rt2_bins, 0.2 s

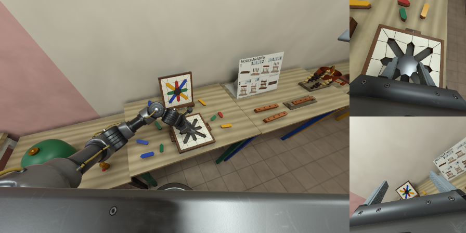R 421 -414 1367, 95 26 -16, 18 -90 -41, 110. L 505 -93 859, 20 -58 -79, -95 -32 0, 52. Base. Head 1 53. Camera 124 1 1486, 60 1 -80, 2 -100 0

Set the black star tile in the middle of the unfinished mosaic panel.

0 128 128 128 128 128 128 0 127 126 125 126 128 128 162 128 128 128 128 128
